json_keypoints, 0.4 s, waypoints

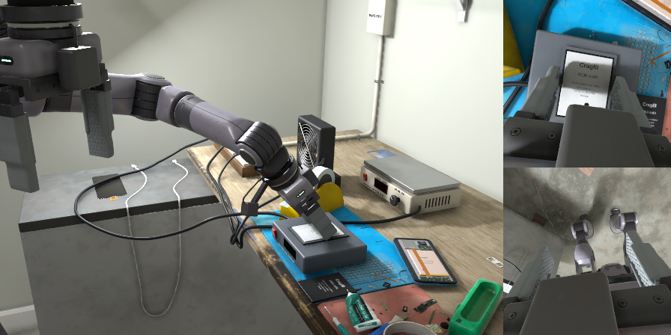R 398 66 326, 0 0 -100, 0 -100 0, 94. L 530 531 65, 42 40 -82, 70 -71 1, 67. Camera 769 -274 497, -40 84 -36, 90 43 0
{"right": {"points": [397.5, 65.9, 446.1, 397.9, 123.1, 326.2, 397.6, 9.1, 326.0]}, "left": {"points": [479.8, 483.2, 163.2, 560.4, 500.3, 65.7, 499.1, 562.1, 64.7]}}

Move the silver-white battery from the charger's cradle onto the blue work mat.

{"right": {"points": [398.1, 66.6, 445.7, 398.4, 123.7, 325.7, 398.1, 9.7, 325.6]}, "left": {"points": [480.6, 483.6, 158.8, 559.1, 501.7, 60.6, 500.6, 560.7, 59.9]}}
